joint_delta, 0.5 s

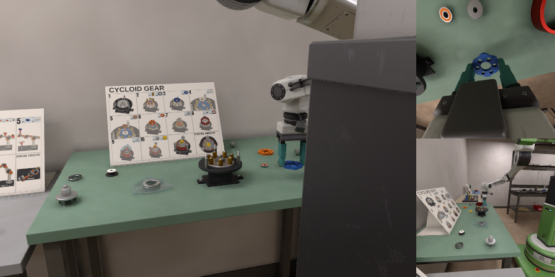R joints 100 73 -121 121 58 -74 40, 620 -272 56, 0 0 -100, -15 -99 0, 56. Torso joints 534. Base. Camera -188 187 389, 94 -22 -28, -24 -97 -1

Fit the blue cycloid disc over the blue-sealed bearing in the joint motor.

R438548578615570420575490 B500500500
